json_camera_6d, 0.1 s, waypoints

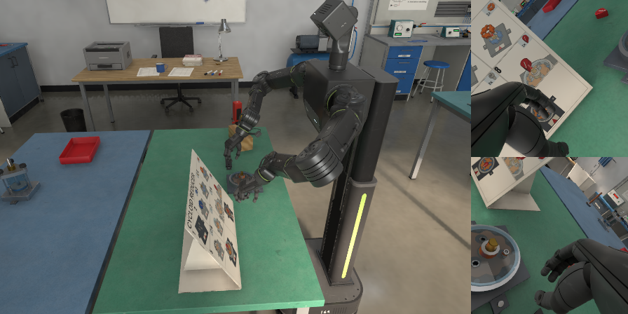R -10 6 1478, 0 86 51, -86 26 -44, 20, tips 12 23 104, 20 55 105, 5 55 105, -8 34 54, -19 34 47. L 45 162 1220, 0 86 52, 99 5 -9, 42, tips 12 -12 104, 20 -67 105, 5 -67 105, -8 -34 55, -18 -33 50. Base. Camera 854, 0 -86 -51
{"right": {"position": [-0.010, 0.006, 1.478], "rotation": [0.514, 0.439, -0.737, -0.858, 0.262, -0.442], "gripper": 0.020, "thumb": [0.012, 0.023, 0.104], "index": [0.020, 0.055, 0.105], "middle": [0.005, 0.055, 0.105], "ring": [-0.008, 0.034, 0.054], "little": [-0.019, 0.034, 0.047]}, "left": {"position": [0.045, 0.162, 1.220], "rotation": [0.106, -0.513, 0.852, 0.994, 0.054, -0.092], "gripper": 0.042, "thumb": [0.012, -0.012, 0.104], "index": [0.020, -0.067, 0.105], "middle": [0.005, -0.067, 0.105], "ring": [-0.008, -0.034, 0.055], "little": [-0.018, -0.033, 0.050]}, "base": [0.000, 0.000, 0.000]}

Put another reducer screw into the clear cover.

{"right": {"position": [-0.029, -0.022, 1.561], "rotation": [0.341, 0.479, -0.809, -0.940, 0.174, -0.293], "gripper": 0.020, "thumb": [0.013, 0.023, 0.104], "index": [0.020, 0.055, 0.105], "middle": [0.005, 0.055, 0.105], "ring": [-0.008, 0.034, 0.055], "little": [-0.018, 0.033, 0.050]}, "left": {"position": [0.045, 0.162, 1.220], "rotation": [0.114, -0.508, 0.854, 0.994, 0.058, -0.098], "gripper": 0.042, "thumb": [0.012, -0.012, 0.104], "index": [0.021, -0.067, 0.105], "middle": [0.005, -0.066, 0.105], "ring": [-0.008, -0.034, 0.055], "little": [-0.017, -0.033, 0.050]}, "base": [0.000, -0.001, 0.000]}
